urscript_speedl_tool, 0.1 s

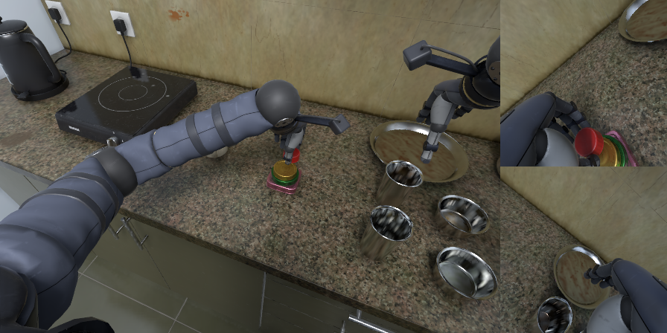R 320 319 381, 0 100 0, 38 0 93, 96, tips 15 -12 123, 21 106 124, 4 106 125, -13 107 122, -28 104 102. L 97 440 463, 0 100 0, -38 0 -93, 32, tips 15 -23 124, 21 -71 125, 4 -70 125, -12 -64 122, -28 -66 109. Camera 532, 0 72 69, 100 0 0

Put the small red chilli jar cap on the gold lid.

speedl(in_tool([0.000, 0.000, 0.000, 0.00, 0.00, 0.00]), a=5) # right
rq_move(0) # right
set_thumb([0.000, 0.000, 0.000]) # right
set_index([0.000, 0.000, 0.000]) # right
set_middle([0.000, 0.000, 0.000]) # right
set_ring([0.000, 0.000, 0.000]) # right
set_little([0.000, 0.000, 0.000]) # right
speedl(in_tool([-0.020, 0.020, 0.019, 0.00, 0.00, 0.00]), a=5) # left
rq_move(209) # left
set_thumb([0.000, 0.000, 0.000]) # left
set_index([0.000, 0.000, 0.000]) # left
set_middle([0.000, 0.000, 0.000]) # left
set_ring([0.000, 0.000, 0.000]) # left
set_little([0.000, 0.000, 0.000]) # left
